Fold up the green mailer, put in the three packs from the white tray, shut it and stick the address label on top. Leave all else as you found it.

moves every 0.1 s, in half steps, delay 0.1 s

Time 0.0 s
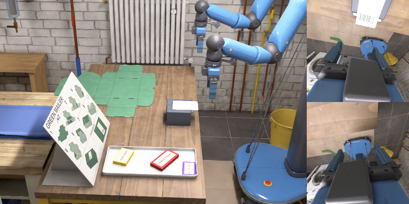C530 R562713760500600500504500600094e635680780 L563713635500600500504500600094e633679666

hold
B502502500
B506507501
B511513502
B516520503
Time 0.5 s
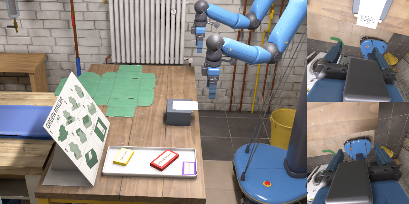C530 R561713758500600500503500600094e634680778 L562713634500600500503500600094e631679665

R495502493 B521526504
B526531505
B529535506
B531537506
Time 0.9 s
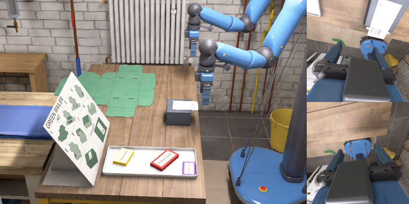C530 R548713741500600500502500600094e621680763 L551713617500600500502500600094e620679649

B532538506
B532538506
B531538506
L502498500 B529536506
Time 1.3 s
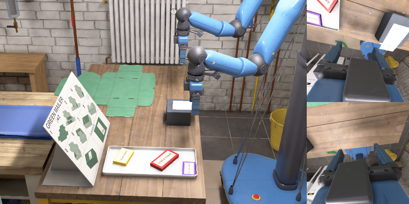C530 R533713722500600500500500600094e605680745 L538713598500600500500500600094e607679631

B526532505
B523528504
B519523504
B514516503
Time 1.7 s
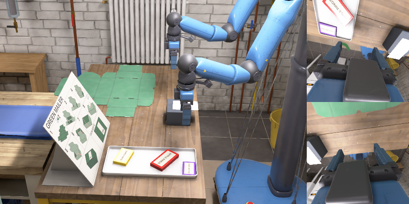C530 R522713707500600500498500600094e594680731 L529714583500600500498500600094e597679617

B508509501
hold
hold
hold
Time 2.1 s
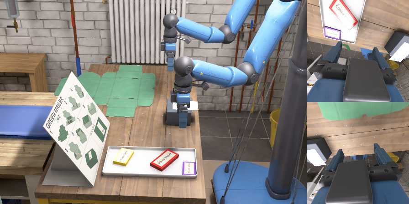C530 R520713705500600500498500600094e592680729 L528713581500600500498500600094e595679615

hold
hold
hold
hold
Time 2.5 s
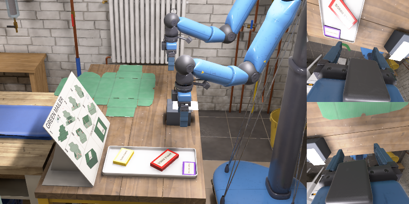C530 R520713705500600500498500600094e592680729 L528713581500600500498500600094e596679615

hold
hold
R502500502
R502510500e500510500 L502510500e500510500
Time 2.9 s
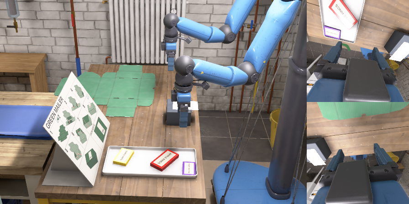C530 R520713705500600500498500600094e592680729 L528713581500600500498500600094e595679615

R500526500e500526500 L500526500e500526500
R498540498e500538500 L498542500e500538500
R498550500e502542500 L498550500e502542500
R500548500e502542500 L500548500e502542500
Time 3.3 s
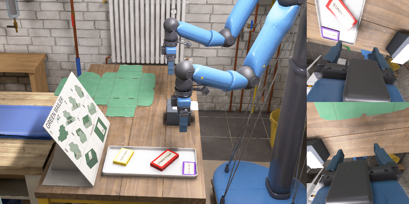C530 R520722705500600500498500600094e593687729 L528722581500600500498500600094e596687615

R502540500e502540500 L502540500e500540500
R502536500e500540500 L502536500e500540500
R502538500e500540500 L502538500e500540500
R500538500e500540500 L500538500e500540500
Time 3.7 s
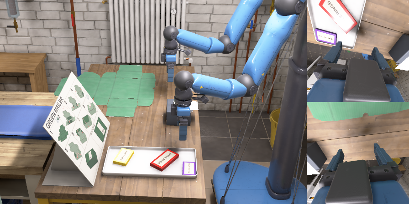C530 R521731705500600500498500600094e593696729 L528731581500600500498500600094e596696615

R500530500e498538500 L500530500e496538499
Re496526499 L500514500e496526499
hold
hold
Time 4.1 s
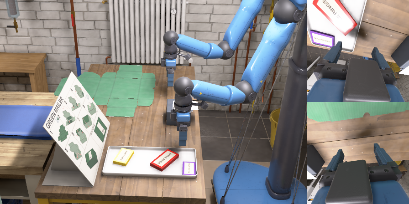C530 R520735705500600500498500600094e592702729 L528735581500600500498500600094e595701615

hold
hold
R476504544501502506460 L472502549501502506460
R451508589499502512460 L443506598500502510460
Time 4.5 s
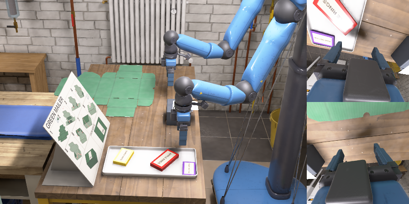C530 R518735708498600500499500600094e592702730 L525735585498600501499499600094e595701616

R445510606499502514460 L434506616499502512460
R444508608501504515500 L434504616499502512460
R445506606502504517460 L437504615501502513460
R444506602502504517460 L437506613501504515460
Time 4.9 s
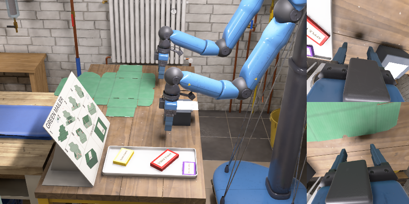C530 R506737732487599500501500600059e590701738 L511736611489599500500500600053e592701625

R444506600500502516460 L436506610501504515460
R444504602500502516460 L435506612501502513461
R443506604501504515460 L435506614501502513500
R446512601501504515470 L434504616501502515500
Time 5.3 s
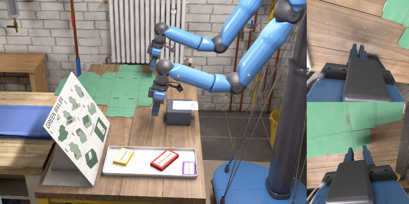C530 R494738754476597500504500600016e585699746 L497738635480598500502500600000e586699634

R455538578501502513500 L435504614501504515500
R468558548502502511500 L438508611501504513500
R485540521 L449536595502502511500
R495514505 L465560572502502509500
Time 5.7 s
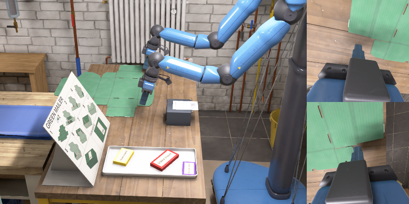C530 R487748767470595501505500600000e583697750 L484742660471596501504500600000e579693644

R500508500 L483552537
R500514498 L493528511
R502516498 L500518500500500502500
R500514500 L500514498
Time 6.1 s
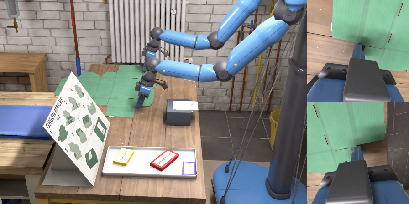C530 R486750766469595501505500600000e583697750 L481750665470595502505500600000e577691646

hold
L500502500
hold
hold
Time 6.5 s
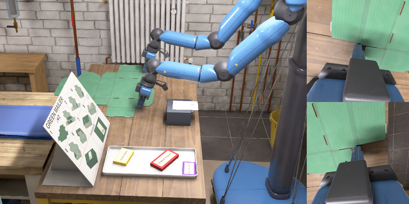C530 R487751766469595501505500600000e583697750 L482751664469595501505500600000e577691646

R500504492 L499504512
R498504483 L499504520
R496504481 L499504524
R498502483 L498502518
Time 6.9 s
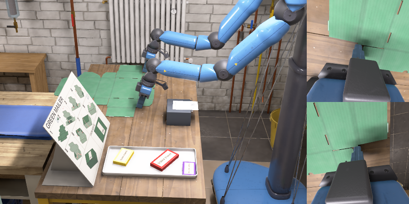C530 R487751764469595502505499600000e583697749 L482751667469595501505501600000e577691647

R497492487 L497492512
R497480493 L498478508
R498468489 L500468510
R500464484 L501464515
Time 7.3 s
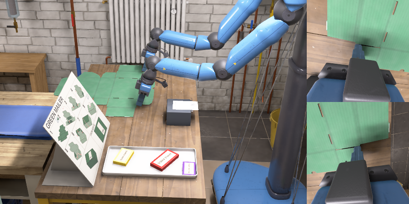C530 R486747763469595502505499600000e583697749 L481747669469595501505501600000e577691648

R501464480 L501462521
R500466471 L502464529
R498476456 L502474544
R495488439 L503486560
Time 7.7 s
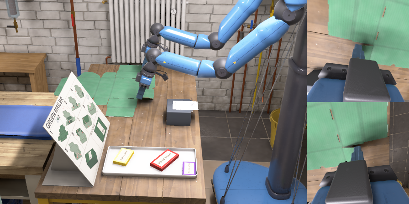C530 R486739758469595503505499600000e582697747 L482739673469595500505502600000e576689650

R495500423 L503498577
R493508423 L499506578
R494514429 L498512571
R497526440 L503526560
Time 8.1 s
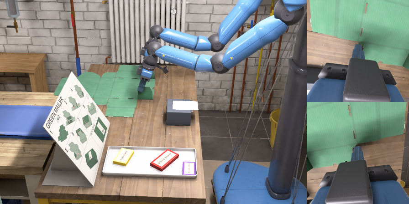C530 R485740742470595502505500600000e582697741 L482740690469595501505501600000e574685658

R500534455 L505534542
R500536471 L504536528
R500534484 L502534517
R500530492 L500528508
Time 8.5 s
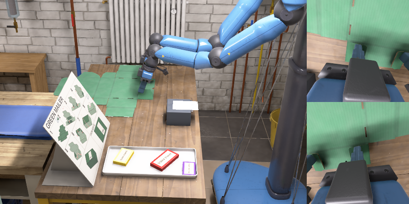C530 R485748735469595502505500600000e582697738 L483748697469595501505501600000e573682662

R500520498 L498518502
R504518499 L504518499
R523518499 L523518499
R548518497 L546518496
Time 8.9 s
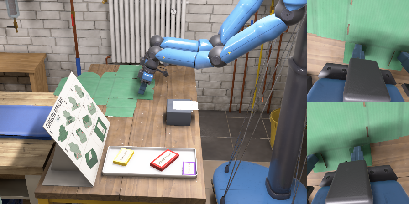C530 R486749734468595502505500600000e584698738 L484749697468595502505500600000e574684662

R560520497 L559518495
R564520496 L563518494
R562518498 L561518493
R560518497 L559518495
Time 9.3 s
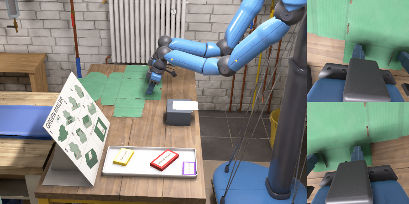C530 R498749734467595502505500600000e596704739 L496749696468595502505500600000e585694658

R556518498 L557518495
R556520496 L557518495
R558518497 L557518493
R558518497 L557518495
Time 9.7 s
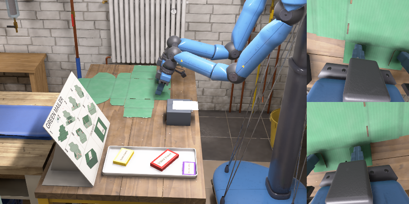C530 R508749733467594502505500600000e604707739 L506749695467595502505500600000e593699655

R539518501 L536518496
R516514502 L515514497
R504490501 L504490499
R502458502 L502458498
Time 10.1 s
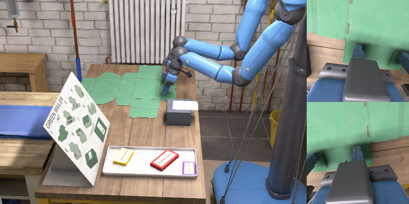C530 R515748732469595501505500600000e611709739 L513748695469595501505500600000e599702653

R498422502 L498420500
R495410503 L495408497
R457440517500500498500 L456440486500500498500
R414482534499500494500 L412482474499500496500
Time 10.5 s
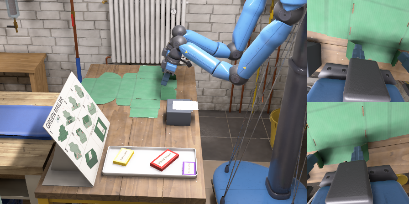C530 R511732734469595502505500600000e602706739 L509732694469595502505500600000e593699655

R396508552 L391508457
R400516567500500500500 L394516445
R412518578501500504500 L405518433502500502500
R424516583501500506500 L417516424501500506500
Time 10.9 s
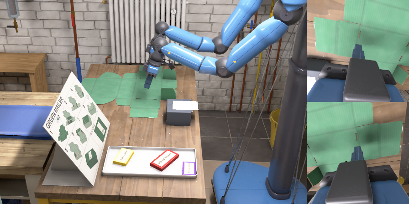C530 R489736748471596501505500600000e584698744 L485735682471596501505500600000e577690654

R429514584500500508500 L422516421500500508500
R430520582500500508500 L421520424500500508500
R441544560501500506500 L435544444501500506500
R459564536 L454564469
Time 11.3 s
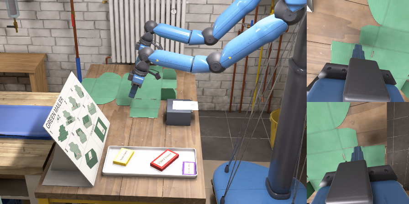C530 R475739764467594501505501600000e574691750 L470739668467594502505500600000e569683649

R479550518502500502500 L476548486
R492520506 L493518494
L500504498
L502498498
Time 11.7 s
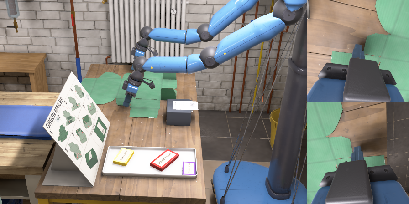C530 R471748767466594501505500600000e569686752 L466748665466594502505500600000e562676648

R502500500
L500502500
hold
hold
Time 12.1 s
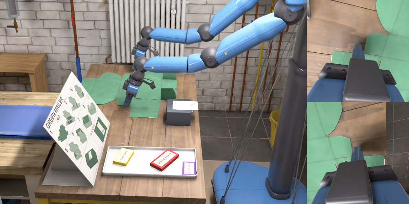C530 R471748767466594501505500600000e569687752 L466748665466594502505500600000e562676648

R498508498500502500500 L497508505501500504500
R499516494 L494514509500502508500
R500514490 L495512511500502508500
R499508487 L499508514501500506500
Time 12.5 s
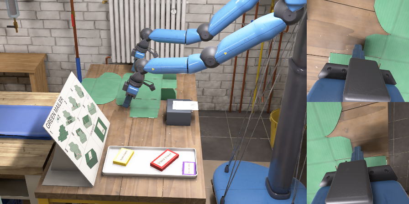C530 R471751766466594502506500600000e569686752 L465751667462592502506500600000e563676649

R499504485 L501504515
R499502485 L501502513
R498492489 L500492510501500496500
R499480494 L500480508500500492500
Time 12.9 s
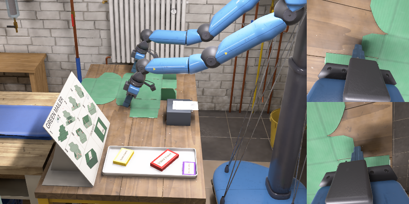C530 R471750764466594503506499600000e569686751 L465750669462592502505500600000e563676650

R498470489 L500468510500502492500
R499466485 L503464515
R501462480 L503464521502500498500
R500466471 L504466528
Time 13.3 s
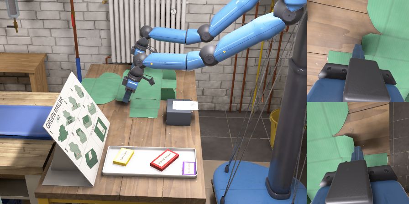C530 R470744763466594503506499600000e569687750 L465744670465594501506501600000e562675651

R498476454 L502476544
R495488439 L505488561
R495500423 L505496577
R493508424498500500500 L501506578502500502500
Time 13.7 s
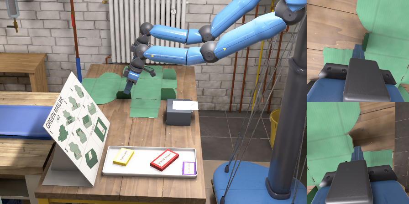C530 R470738750466594502506500600000e569687745 L466738682465594502506500600000e561672657

R493514431 L498512571501500513500
R497526440 L505524559502500519500
R500534457 L509532543503500523500
R501536469 L506534528503500523500
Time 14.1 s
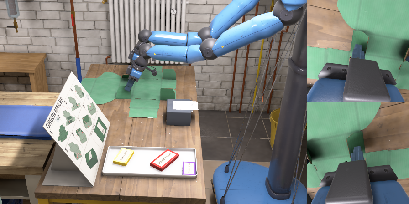C530 R469744738466594502506500600000e569687739 L466743696454589503506500600000e565674663

R500534484 L503534515502500519500
R500524492 L500524508501500513500
R498490500 L500492502499500496500
R500458500 L500460500498500481500
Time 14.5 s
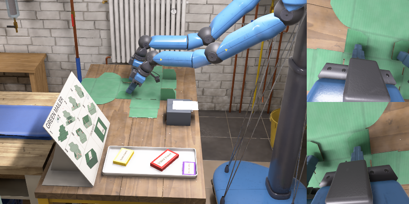C530 R469747735466594502506500600000e569687738 L467747698447585503506500600000e568677663

R498426502 L496426499500500473500
R507410506500500498500 L502414502498500473540
R547424529501500488500 L523440532498500481540
R591452552499500479500 L548480560499500487540
